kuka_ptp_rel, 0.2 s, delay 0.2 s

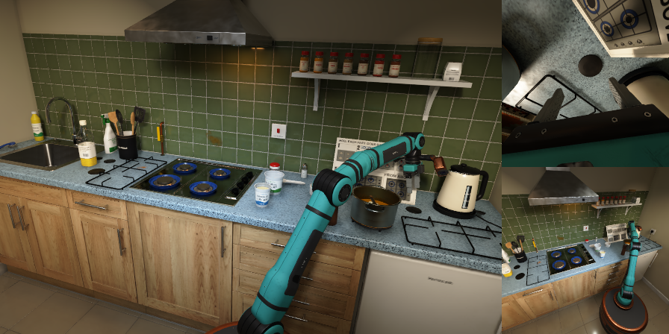R joints 17 27 57 -13 94 81, 867 -306 117, -4 -22 -97, 99 -17 0, 84. Base. Camera -705 -473 720, 76 54 -36, 59 -81 3

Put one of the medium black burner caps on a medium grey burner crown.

PTP_REL {A1 -0.01, A2 0.04, A3 0.04, A4 0.00, A5 -0.08, A6 0.03}
